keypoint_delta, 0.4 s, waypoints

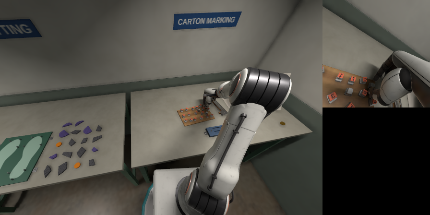R 368 682 662, 0 100 1, 0 -1 100, 11, tips 21 42 176, 22 89 178, 9 62 105, -14 57 94, -30 56 85. Base. Camera 729, 0 74 67, 100 0 0

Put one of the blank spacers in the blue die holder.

R499505500501500506501500494t500505501i501495501m499500500r500500500l500500500
